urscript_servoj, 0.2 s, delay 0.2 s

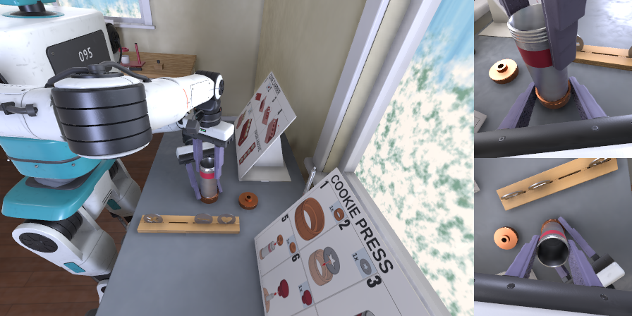R joints 98 15 -104 96 -83 77 13, 421 -17 916, 0 0 -100, -92 40 0, 52. L joints -5 2 -15 114 40 -70 133, 422 -17 820, 38 -72 -57, -88 -47 0, 61. Torso joints 376. Base. Camera 500 -526 1368, 1 79 -61, 100 4 6
servoj([1.7152, 0.2563, -1.8222, 1.6840, -1.4492, 1.3468, 0.2319]) # right
rq_move(152) # right
servoj([-0.0809, 0.0428, -0.2673, 1.9917, 0.7059, -1.2163, 2.3242]) # left
rq_move(134) # left
set_torso([0.376])
set_base([0.000, 0.000, 0.0000])

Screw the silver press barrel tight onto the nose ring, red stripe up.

servoj([1.7428, 0.2504, -1.8594, 1.6920, -1.4354, 1.3074, 1.1185]) # right
rq_move(167) # right
servoj([-0.0841, 0.0425, -0.2688, 1.9863, 0.7065, -1.2078, 2.3165]) # left
rq_move(153) # left
set_torso([0.378])
